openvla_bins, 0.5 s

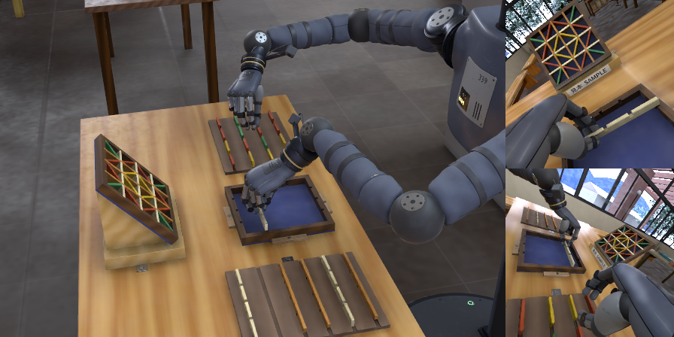R 2 -115 1773, 10 97 21, -42 23 -88, 23, tips 15 28 124, 24 66 125, 6 67 125, -10 40 66, -22 39 59. L 14 83 1554, -8 80 60, 97 -7 22, 2, tips 15 -38 125, 23 -55 126, 7 -55 126, -10 -42 58, -22 -41 52. Base. Camera 929, -3 -85 -53

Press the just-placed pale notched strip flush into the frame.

128 128 128 128 128 128 63 128 128 128 128 128 128 128 128 128 128 128 128 128 128 128 129 132 131 130 127 130 1 127 129 128 128 128 128 128 128 128 128 127 127 128 128 128 128 128 128
